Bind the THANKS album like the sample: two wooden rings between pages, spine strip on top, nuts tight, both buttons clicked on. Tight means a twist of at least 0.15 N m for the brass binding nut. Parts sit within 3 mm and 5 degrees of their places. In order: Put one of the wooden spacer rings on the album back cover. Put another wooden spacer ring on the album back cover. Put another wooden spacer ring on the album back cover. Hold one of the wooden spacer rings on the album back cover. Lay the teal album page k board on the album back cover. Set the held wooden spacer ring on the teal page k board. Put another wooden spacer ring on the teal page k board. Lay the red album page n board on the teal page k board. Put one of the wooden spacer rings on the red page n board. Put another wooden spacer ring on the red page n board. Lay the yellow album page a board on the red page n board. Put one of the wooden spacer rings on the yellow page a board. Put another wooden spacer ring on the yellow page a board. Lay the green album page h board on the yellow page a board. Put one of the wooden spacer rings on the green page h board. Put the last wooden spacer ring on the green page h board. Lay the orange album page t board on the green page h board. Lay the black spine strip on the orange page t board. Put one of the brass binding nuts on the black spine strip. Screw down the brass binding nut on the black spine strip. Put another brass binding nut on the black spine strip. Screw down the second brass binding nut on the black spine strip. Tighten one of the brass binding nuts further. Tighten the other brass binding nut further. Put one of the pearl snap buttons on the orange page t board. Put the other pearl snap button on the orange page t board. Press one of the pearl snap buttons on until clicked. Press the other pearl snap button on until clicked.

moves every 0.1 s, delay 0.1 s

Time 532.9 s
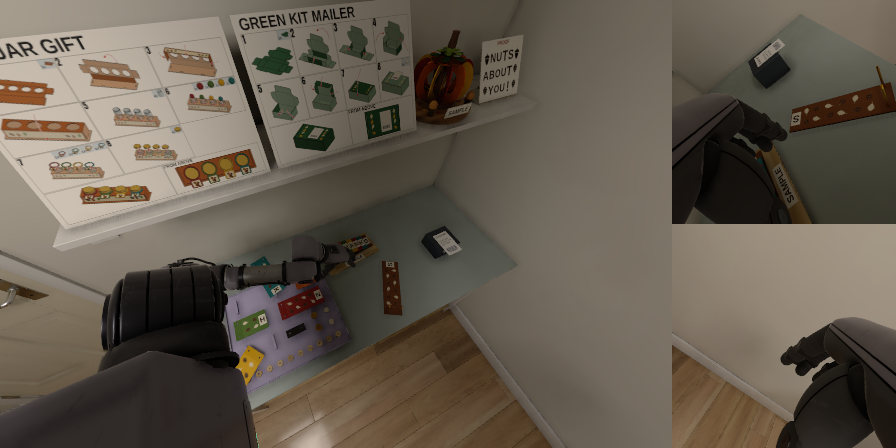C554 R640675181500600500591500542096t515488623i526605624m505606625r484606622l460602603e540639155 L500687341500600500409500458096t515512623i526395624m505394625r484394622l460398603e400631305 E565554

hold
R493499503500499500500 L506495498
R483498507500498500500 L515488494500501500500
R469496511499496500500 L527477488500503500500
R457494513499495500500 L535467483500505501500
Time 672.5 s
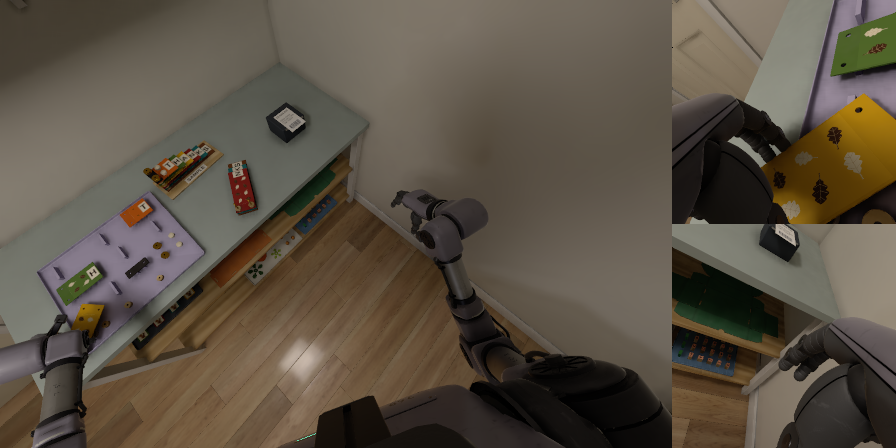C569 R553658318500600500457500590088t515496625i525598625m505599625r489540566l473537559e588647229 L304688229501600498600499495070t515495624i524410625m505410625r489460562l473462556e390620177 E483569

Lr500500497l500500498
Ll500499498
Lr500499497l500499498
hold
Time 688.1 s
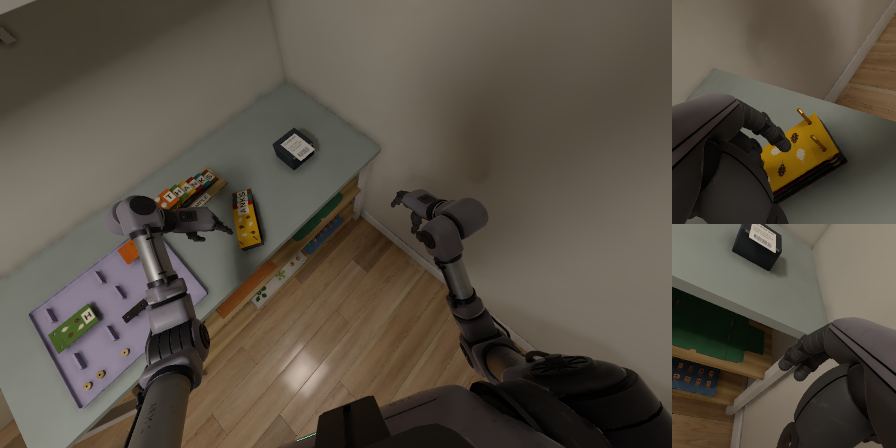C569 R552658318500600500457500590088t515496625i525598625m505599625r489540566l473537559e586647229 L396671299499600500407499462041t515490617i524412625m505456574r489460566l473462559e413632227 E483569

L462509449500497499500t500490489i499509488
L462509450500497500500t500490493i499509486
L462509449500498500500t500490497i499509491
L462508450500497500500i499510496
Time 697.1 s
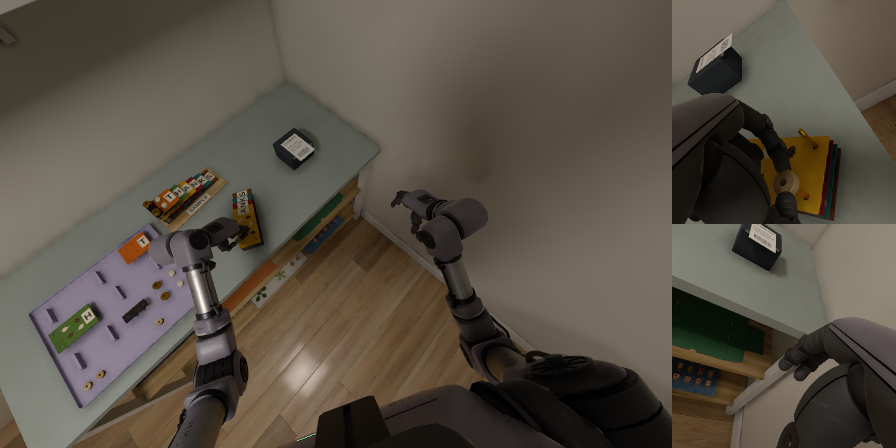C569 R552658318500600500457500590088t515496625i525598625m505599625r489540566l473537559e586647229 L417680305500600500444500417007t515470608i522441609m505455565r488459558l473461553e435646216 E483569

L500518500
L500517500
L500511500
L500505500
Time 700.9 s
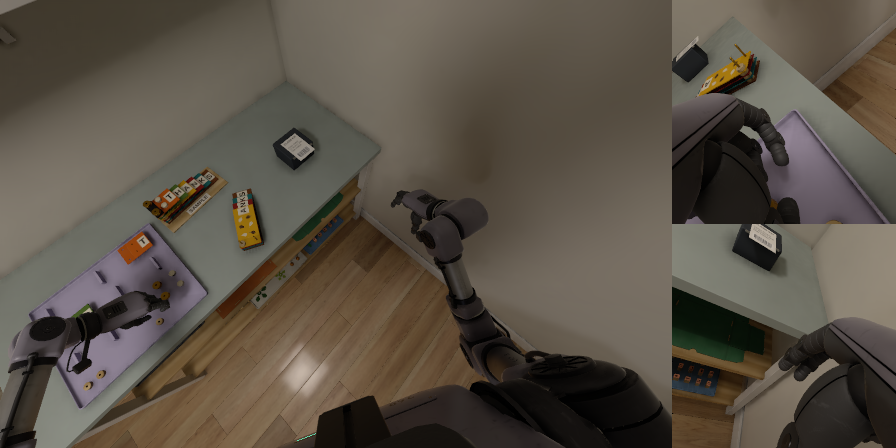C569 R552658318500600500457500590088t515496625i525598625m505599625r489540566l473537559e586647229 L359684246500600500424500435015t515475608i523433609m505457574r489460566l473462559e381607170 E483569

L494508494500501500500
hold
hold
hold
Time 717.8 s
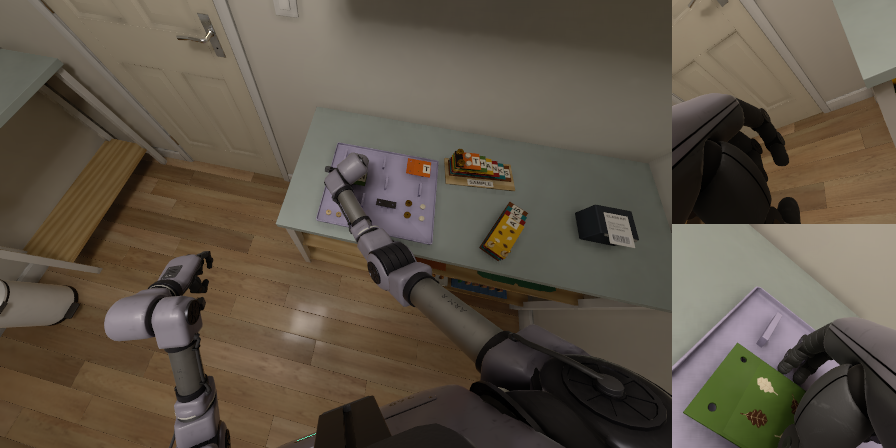C570 R515691374500600501521499598074t515502625i524591625m505591625r489540566l473537559e533631272 L411661270500600500516500401015t515475609i523433609m505457574r489460566l473462559e434651178 E483569

Rt500499500i500501500m500500499
Rt500505500i500498500m500498499r500500499
Rt501510501i500494500m500494500r500500497l500500498
Rt501514500i499493500m500493500
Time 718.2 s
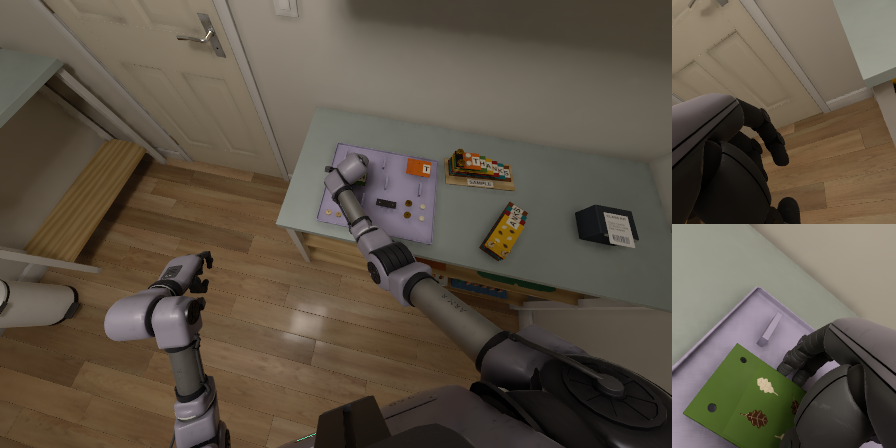C570 R515691374500600501521499598072t515502624i524590625m505590625r489540566l473537559e533631272 L411661270500600500516500401015t515475609i523433609m505457574r489460566l473462559e434651178 E483569

Rr500500497l500500497
Rt501515500i499492500m500492499r500500497
Rl500500498
Rr500500497l500500498
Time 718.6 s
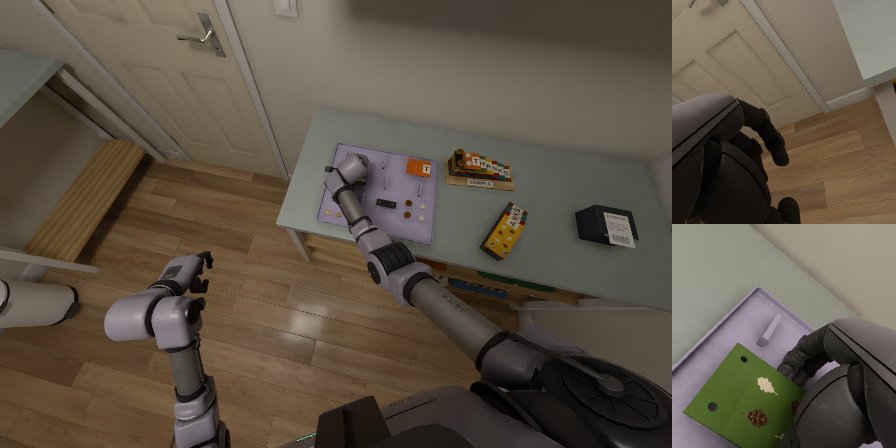C570 R515691374500600501521499598070t515503624i524589625m505589625r489541561l473537556e533631272 L411661270500600500516500401015t515475609i523433609m505457574r489460566l473462559e434651178 E483569

hold
Rr500501497l500501498
hold
hold
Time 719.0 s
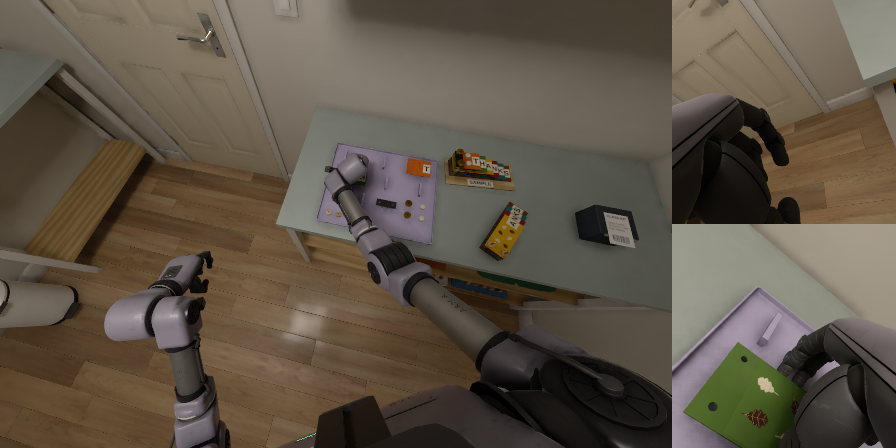C570 R515691374500600501521499598070t515503624i524589625m505589625r488542557l473539552e533631272 L411661270500600500516500401015t515475609i523433609m505457574r489460566l473462559e434651178 E483569

Rr500501498l500501498
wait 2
R500496500
R500490500r500501500l500501499
R499482500
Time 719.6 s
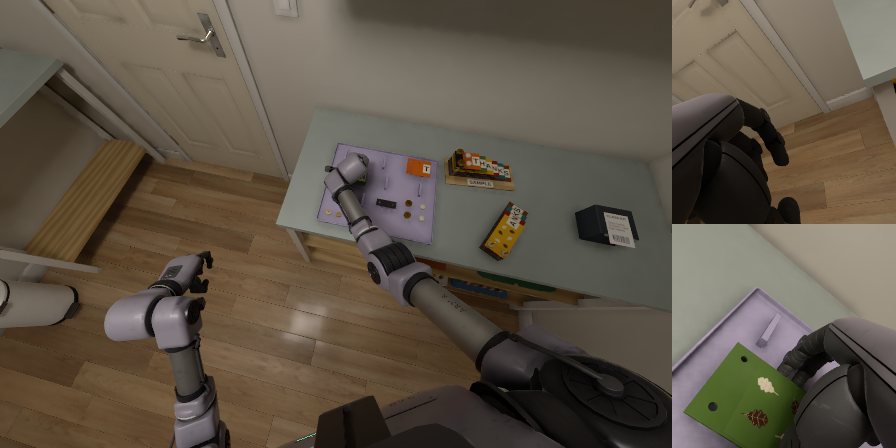C570 R515689374500600501521499598070t515503624i524589625m505589625r488543556l472539551e532631272 L411661270500600500516500401015t515475609i523433609m505457574r489460566l473462559e434651178 E483569

R499475500
R500466500
R501461501
R500463501
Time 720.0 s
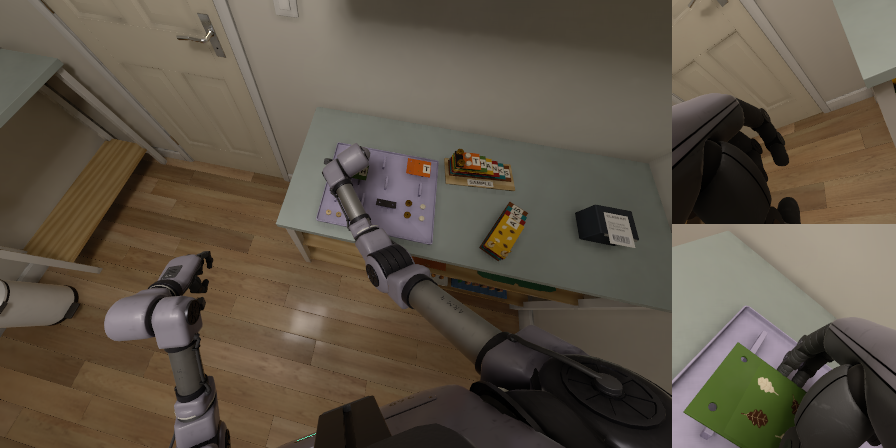C570 R515676374500600502521498598070t515503624i524589625m505589625r488543556l472540551e531632271 L411661270500600500516500401015t515475609i523433609m505457574r489460566l473462559e434651178 E483569

R500472500
R500484500
R500494500
hold
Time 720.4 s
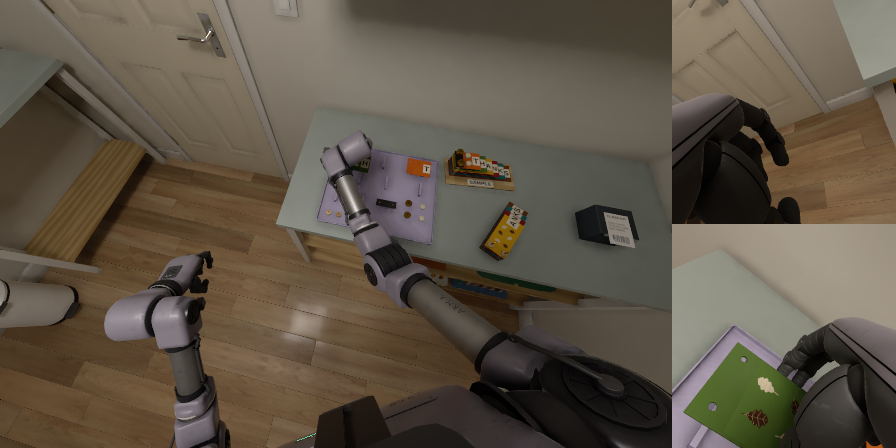C570 R515669374500600501521499598070t515503624i524589625m505589625r488543556l472540551e530631271 L411661270500600500516500401015t515475609i523433609m505457574r489460566l473462559e434651178 E483569

hold
B496501500
B485503500
B469506500
B454509500
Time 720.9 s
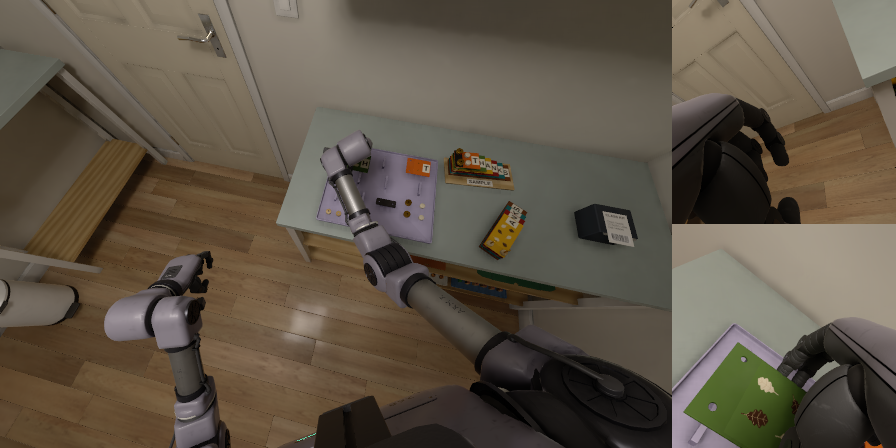C570 R515669368500600501521499598070t515503624i524589625m505589625r488543556l472540551e531631267 L412661264500600500516500401015t515475609i523433609m505457574r489460566l473462559e434651174 E483569

B446511500
B446511500
B454509500
B466507500
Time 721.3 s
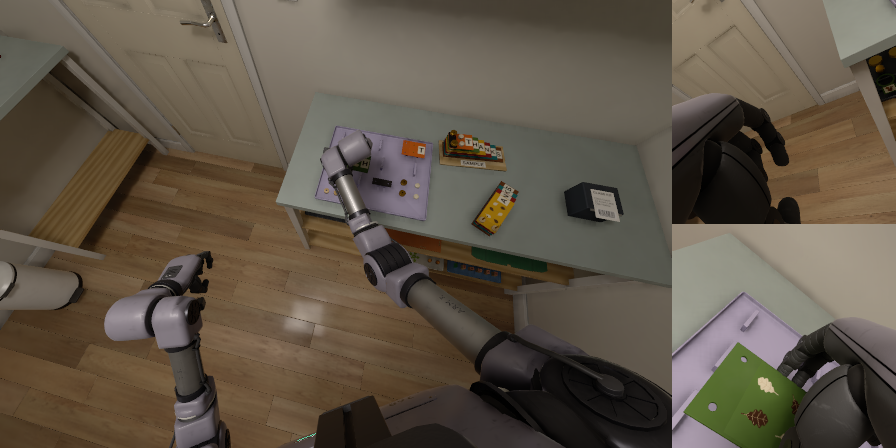C569 R510666374500600501522499598070t515503624i524589625m505589625r488543556l472540551e526627271 L406658270500600500515500401015t515475609i523433609m505457574r489460566l473462559e429647178 E483569

B483504500
hold
hold
R500498502
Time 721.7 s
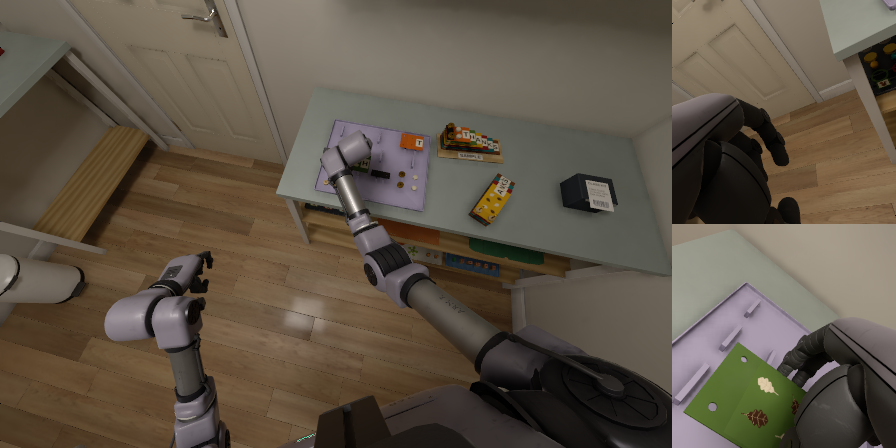C569 R518665381500600502522498597070t515503624i524589625m505589625r488543556l472540551e533627278 L413657278500600500515500401015t515475609i523433609m505457574r489460566l473462559e436647185 E483569

hold
hold
hold
R517500496500496500500
